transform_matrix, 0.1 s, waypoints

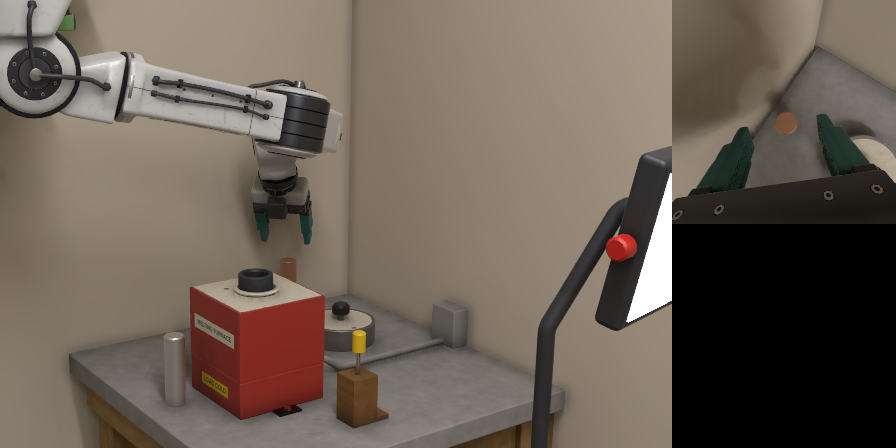R 911 305 167, 34 34 -88, 70 -71 0, 70. Base. Camera -173 -1368 713, 56 79 -26, 82 -58 1
matrix: 0.622 0.705 0.341 0.911 0.616 -0.710 0.343 0.305 0.484 -0.003 -0.875 0.167; gripper: 0.070
base: 0.000 0.000 0.000

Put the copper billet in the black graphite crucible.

matrix: 0.620 0.704 0.347 0.921 0.613 -0.710 0.346 0.313 0.490 -0.001 -0.872 0.152
